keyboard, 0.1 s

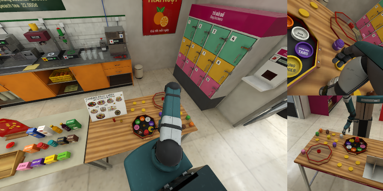R 165 963 430, 0 100 0, 23 0 97, 62, tips 15 8 124, 22 86 125, 4 85 125. Base. Head -25 48. Camera 1066, 0 74 67, 100 0 0

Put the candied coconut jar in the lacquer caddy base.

> d19 f3 w4 e3
